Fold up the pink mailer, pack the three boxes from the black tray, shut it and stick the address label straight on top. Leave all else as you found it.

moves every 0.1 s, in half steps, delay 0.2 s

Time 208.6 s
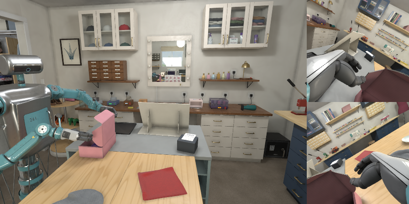C512 R407599480563530571573507432024t516528624i521566625m504566625e305621431 L418599568545530416413494451024t515473624i521434625m504434625e326575648

R515498528530506484500 L509498469467494490500e492582467
R517498529531506482500 L508498470467494490500e485592457
R515500528531506482500e488518561 L508500470467494490500e482598446
R514500527528506485500e493514550 L507500472470496492500e478594440
R509498518516504490500e498508532 L504500482480496495500e485560457
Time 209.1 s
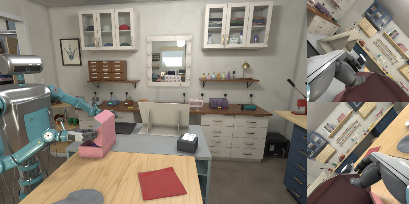C512 R411598487569502573572514432024t516528624i521566625m504566625e301626444 L420598561550502413414487450024t515473624i521434625m504434625e324591641

Le493522483
R500500500
L500500500
Li500499500
Lt515495500i501489502m500495502
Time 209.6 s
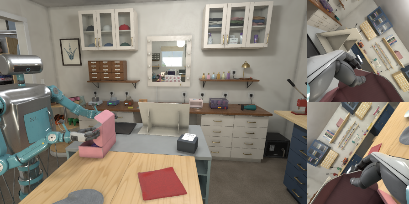C512 R413597490570491571571516432024t516528624i521566625m504566625e300628450 L421597558552491415415484450024t515473624i521434625m504434625e321604633

Lt539476492i502465499m500471505
Lt549457477i504441485m500440496
Lt534444461i505440472m501428479
Lt502443456i503461475m501450478
Lt490463470
Lt489484488i500493493m500490491
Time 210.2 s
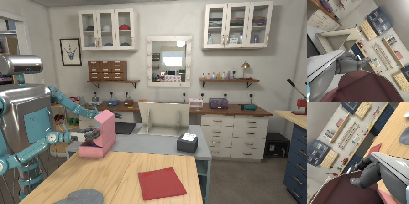C512 R413597490570491571571516432024t516528624i521566625m504566625e300628450 L421597558552491415415484450042t570423595i526368608m504364617e321604633

Lt492496500m500493493
Ri501501501 Lt496498500
Rt514505500i501512502m500505502 Lt497499500
Rt538523492i502535499m500522505 Lt501500500
Rt548542477i504556486m500554499 Lt500500501
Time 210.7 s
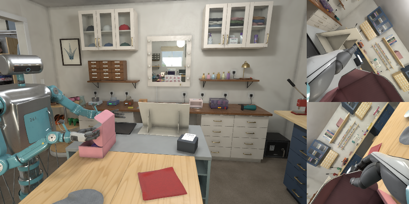C512 R413597490570491571571516432024t515528624i521566625m504566625e300628450 L421597558552491415415484450030t557397575i526356597m504347603e321604633

Rt535555462i505560472m500574479 Lt501500500
Rt503557456m501559473
Rt492536470i502518486
Rt486518487i501507493m500511490 Lt498499500
Rt492504500m500504496
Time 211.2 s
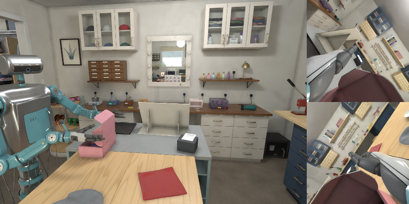C512 R413597490570491571571516432038t571586586i526636604m504642612e300628450 L421597558552491415415484450030t557397574i526356597m504347602e321604633

R500500504t495502500 L498500495
R495500529i500501499 L491500473t501500500e498520481
R493500555e502504537 L483500449500502500500e497540461
R493500568500502500500e510502534 L480500437t499500500e497548447
R495500569e515498529 L482502433500502500500t497499500e496548440
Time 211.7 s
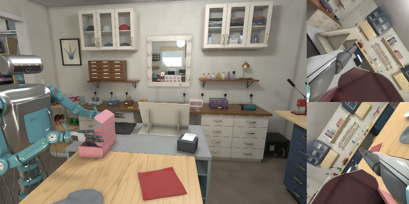C512 R412597493570491571571516432030t555604574i527643597m504653602e300628453 L420597555552491415415484450029t556396574i526356597m504347602e321605631

R503500566e520496532 L488502434t496499500e497548434
R511500563e522494537 L493500437t499500500m500499499e498544428
R513502555502500501500e523494531 L498500445e499536435
R510502543e522494515 L501500458m500499498e501522452
R506500523500500500500e515496505 L501502476m500500499e503510475
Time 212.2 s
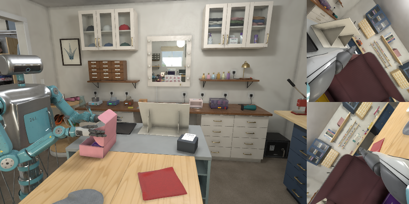C512 R412597510571491570570516431030t555604574i527644597m505653602e304628462 L416597538551491414414484451029t554396574i526356597m504346602e321618615

R501500507 L497500492m500499499e499504493
R484502505 L483504498m500502502
R470506507 L470506501i500501501
R462508508m499499502 L463508502499502502500
R462510508503498504500i499499500 L461512503500502504500m498503503
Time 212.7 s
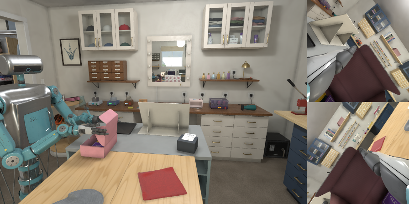C512 R413597516571491569570516430030t555604574i527644596m505654601e305627465 L415597533551491414414484451031t555396574i527355596m505344599e320622608

R462512506503492508500e475506479 L460514505498508508500i499502502
R458514504505486509500i499499501m498496504e483504458 L461514507497514510500m498503503
R459516502506482510500i499499502m498495505 L460516509498518513500i499502502
R460520500505478512500m497496504 L460518509498522513500
R462522501505476512500t499500500i499499502 L462522510496524513500t502500500i499502502m497503504
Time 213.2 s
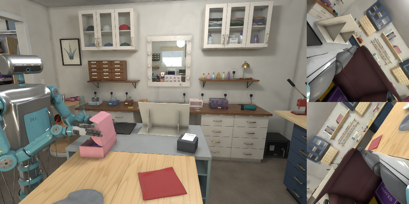C512 R402600517569493572572520433031t555604574i527644596m506656599e298629461 L405600535548493412413480454030t555396574i527356596m505346601e312621614

R463526502507478512500 L465526507495522515500i498502503m496503504
R470528507509484513500t499500501i498498502m495496505 L470528503495514515500t499500501m494503504
R475530510507492512500t501499501 L474530498497508516500t497499501
R481528511505494512500m493494507 L478530496497506514500t496499501m493507509e495488515
R486522511506494510500t499500501i497497504m492493508 L483524494497506512500t496499501i496503504m492508510
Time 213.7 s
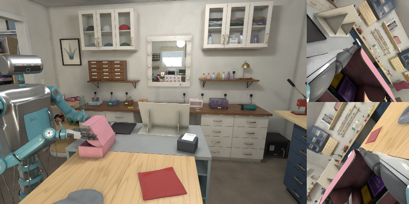C512 R392606516558497581579529445033t556604574i528645595m508657597e292629449 L395606538535497406410472467033t558397574i529355595m508343597e308613628

Rt501500501i497496504 Lt498500501m492508509
R498506504i497496505m492490511 L497508496t499500501i496503503m492510511
R499496479t499500500i497495505m492490511 L502498519i497502502m492510511e497482521
R496488454504494502500t499500500m493492509 L508488546t501500500m492510511e494464539
R498474437503496499500t499501500i500499501m495492508 L515474561496504500500i500501500m495508508e498450550
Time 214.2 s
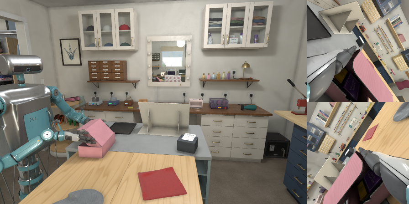C512 R390609516558498581577532445033t557603575i526644595m505657598e290629448 L393609539535499406411468467031t554396575i527356597m506344598e307612629

R500464433502498496500i502502498m499497503 L517466564497502496500t501500499i502499499m498505504e499450548
R502458436501498494500i502503497m504503498 L521460562496502494500m502499500e497454538
R506460443499498493500t501500500m505506495 L521458553497500492500m505494494e499458533
R504472464t500500499m505505495 L514472531m505494494e502472519
R502490487501500498500 Lm504497496e499492506
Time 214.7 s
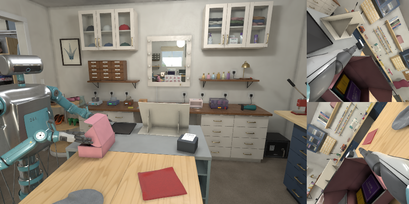C512 R390602501556496583579531448027t555604575i526642598m500649607e291624432 L397602554533496406410469470026t555396574i526357597m499353609e306601640

Rt499500500m501501498
Rt498501500m500500499 L500500500
R504502502499502497500t501500500 L503500499501498498500
R522502506497512492500t499500500 L518500491502490492500
R543500512494522486500t501500500 L537500480503478486500
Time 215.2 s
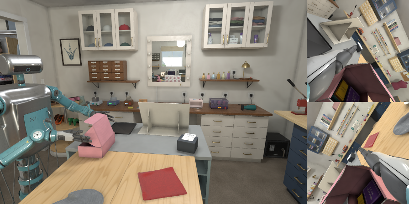C512 R390598496556495583580530448030t556604574i526643597m504653602e292622427 L398599558533495406409471470027t556396574i527356597m504350607e306597642

R554500518492526485500t499500500 L546500474502472483500
R554500522494524486500t500500501 L544500466501474485500
R542498541496516489500 L529500450501484489500
R531496560 L515496434500492496500
R521496566500502500500e525502568 L506496429
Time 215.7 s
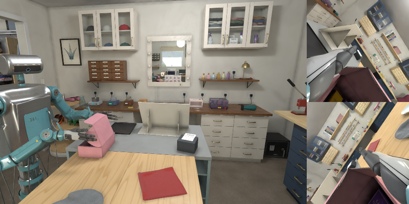C512 R401598499568492573573518434030t555604574i526643597m504653602e294628447 L408598552548492413413482454027t556396574i527357597m505350607e307615624

R517498562t500500499e521498557 L501498434
R515500552e516496546 L501500445
R511498541e518494527 L500498460m500496495
R505500522e513498509 L498500477
Re504500500 L496500489500502500500m499497496
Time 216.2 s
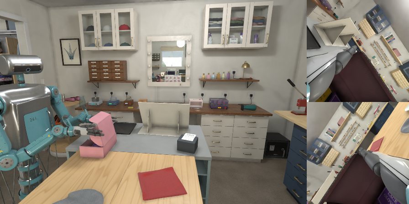C512 R408598516571491570571516431030t555604574i526643597m504653601e301628465 L410598535551491415415484451028t556396574i527357597m505349606e312625605

R487506509t502499500i500498502m500499502e493502492 L485506495
R472510511t502499501i500498503e480504490 L470512497m498499498
R462512510503496504500t503499501m499498503e475506488 L462514499498504504500m498500498
R460512509503492508500i499498503m498496505 L461512503497508510500m497500499
R461514507504484511500t500500501m498496505 L460514505497516512500m496502500
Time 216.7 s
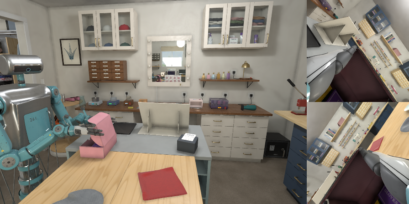C512 R405599517571491570570516430032t555604574i528645595m506656598e299629465 L407599534552492415415484450030t556396574i527357597m506344600e309625604

R460516505505478512500i498498503m497495506 L459518507497520512500
R461520503507476512500i497498503 L460520509496522513500t499500501m496501498
R462522504507478512500i497497504m497494507 L463520511496522513500m498500497
R467524508507480512500i497495505m496494507 L470524507496518513500t497500502m498502501
R473524509507484512500t498500501i497495505m494493508 L476524504496514513500i498502502m498504504
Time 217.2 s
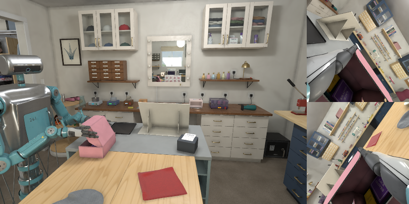C512 R395602517563495577576523439032t557603574i528645595m506656599e294629455 L397602536542495409411477460032t558396573i528355595m504344597e304621617

R482518509t499500500i498496504m493493508 L485516499m497504506
Ri499499501m493492509 Lt499500501i498502502m495505507
Rm492491510 Lm494506508
Ri501500499 Li499501502m493506509
R497508510i501501499m491490511 L496506494498506504500t500501500i500501502m492507509
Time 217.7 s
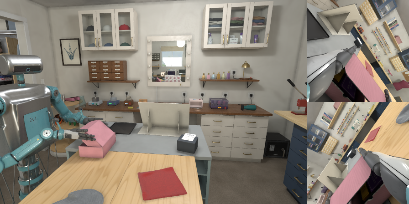C512 R389606516558497582579528445030t555604575i525642599m509656598e291629449 L392606538535496406410471467031t555396575i526357597m508342594e302616624

R495520511500492500500i501500500m490489512 L495518493503506499500m492507510
R491536513494490495500i501501499 L490532493506508492500m492507510
R487546514485490490500i501501499m489488513 L486542493513508486500t501500500m492508510
R485552513478490489500m488488513 L485550495520510483500t500499500i500502501m492508510
R488550510475488492500m488487512 L487548496523510485500t500499500i501500500m493510511e494490513
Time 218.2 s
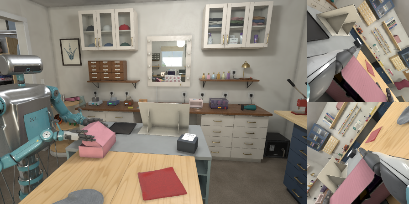C512 R388609517557499582580523445031t556603575i526642598m508656599e289629448 L391609538534499406409477467032t555397575i526357598m506342595e300617623

R489544508473488496500m491489511 L489542499524510487500i501499498m495510512e505486518
R494532504476490499500m495491508 L493532501522508491500t501500500m497511512
R495524497479494501500m495493505 L496522503521506494500i500499499m498507507
R497518496482496500500m496495504 L498516504518504495500t501500500m499506505
R496516498484498501500m496497502 L498514504515504496500t501500500m499502502
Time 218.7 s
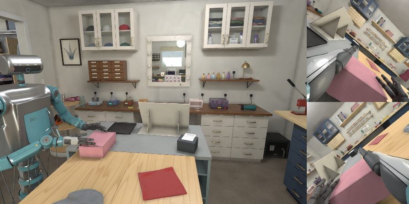C512 R385620518552515584585503447026t556603575i527643597m499646610e287628444 L388620538531515406405497469027t556396575i527357598m500351606e297616625

R496512498m497499500 L497510501509502500500m500500501
R498508499498500504500m497500499 L499506502504500502500m499499500
Rm498502498 Lt499499500m499499498
Rm498503497 Lm499498497
Rm499504496
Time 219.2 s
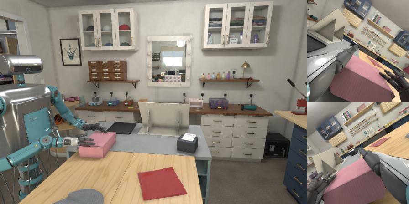C512 R385623518551525582586495448026t556603575i527643597m502645610e289627441 L387623538529525408404504471027t557397574i527356597m504352608e299614627

Rm498505496 Lt501500500m498497495
R501498498m498506494 L501498498t501500500m497496494
R502482501502502505500m498504496 L503482499500500504500t499500500m497496493
R503464504m499500499 L504464500499502506500t501500500m498496493
R507452504501500507500m501503496e538494492 L507450499499502506500t499500500m500497495
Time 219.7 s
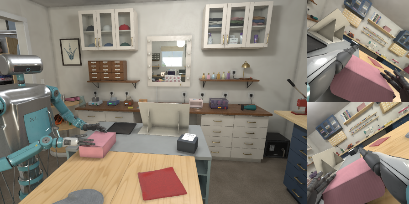C512 R384623518551525582585496448029t556603575i527643597m503652604e289627441 L387623538529525408404504471027t557397574i527356597m504352608e299614627

R511448501503500508500m502503496e547492490 L510446498501500507500m502497498
R517446497501500507500m502503496 L516446499501500507500
R520448496501500507500m502500499 L520448496501500507500
R523452498501500507500 L521452497501500507500
R524456496499500506500m500500499 L524456496502500505500e551472509
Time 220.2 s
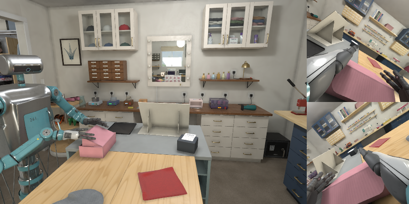C512 R387610518550527582585502448029t556603575i527643597m504651605e301625440 L390610538527527408404497471030t555396574i527356597m504346602e313606634

R526458497500500504500m500505494 L528460498502500505500m500500499
R529462496502500505500m500505494 L530462497500500504500
R531466495502500505500e549482500 L530466497499500506500m500500499
R531468495500500504500 L529468494500500504500
R529474496500500504500 L529474496502500505500
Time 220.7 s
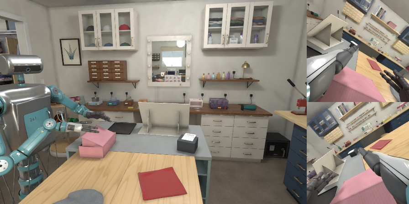C512 R393600517548529582585507448028t556603575i527643597m504650607e311623442 L396600537526529408405493471029t555396574i527356597m504347602e323601635

R521478490502500505500 L524478505500500504500m500500501
R499478457514504503500 L510476543486496506500
R474478422526506502500 L495476582474492507500
R453488410531508500500e417508433 L480488599470492507500
R450498415530508499500 L474500594472494506500e413434564
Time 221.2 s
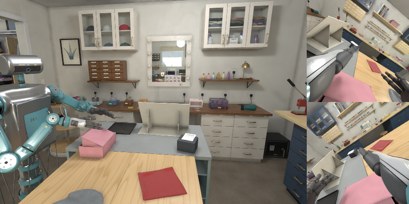C512 R398592511548525584584515447028t556603575i527643597m504650606e314620437 L403592543526525407406485470030t555396574i527356597m504346602e324593640

R469504445519504498500 L482504560483496503500e446452538
R488502479 L494502522e480482513
hold
hold
hold
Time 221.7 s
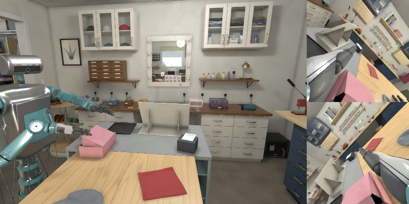C512 R390591496552511585582523447028t556603575i527643597m504650606e301620427 L398591559529511405408477469030t555396574i527356597m504347602e312583649

Lt509506503i499504504m500502501
Lt522530518i497514514m500511509
Lt516559537i496523520m500525518
Lt484583544i496530521m500533517
Lt446586532m500529512
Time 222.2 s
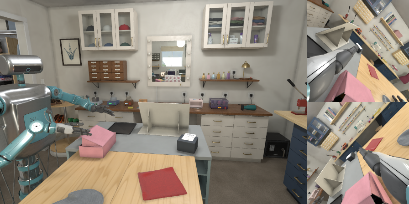C512 R390591496552511585582523447028t556603575i527643597m504650606e301620427 L399591559529511405408477469033t566405580i526362603m504351606e312584649

Lt445559514i498515507m500519506
Lt468530500m500512502
Lt490513497m500507501
Lt493506498
hold
